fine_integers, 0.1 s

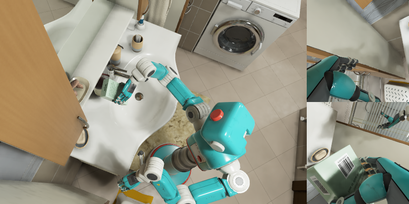R 322 -352 345, 62 -40 -67, 44 89 -13, 63, tips 17 -12 79, 21 71 81, 2 67 85, -14 67 81, -24 79 60. L 408 -31 291, 0 0 -100, -100 0 0, 63, tips 10 8 81, 14 -69 82, 3 -70 83, -8 -70 80, -19 -69 68. Camera 456 -15 1162, -28 -28 -92, -90 42 15
32184,-35202,34526,4612,22888,-3824,6340,1663,-1201,7911,2114,7050,8119,158,6722,8494,-1435,6684,8109,-2379,7870,5960,40845,-3062,29066,22226,-22202,-51,6340,995,758,8135,1392,-6943,8210,264,-6974,8270,-828,-7024,8021,-1857,-6866,6760

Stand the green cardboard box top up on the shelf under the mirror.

30910,-38121,38203,4431,21397,-4610,5614,1464,-499,8133,2096,6463,8295,225,5807,8584,-1390,6310,8182,-2373,7898,5978,40845,-3060,29071,22229,-22202,-29,6340,995,758,8135,1392,-6943,8211,263,-6974,8270,-828,-7024,8021,-1857,-6866,6760
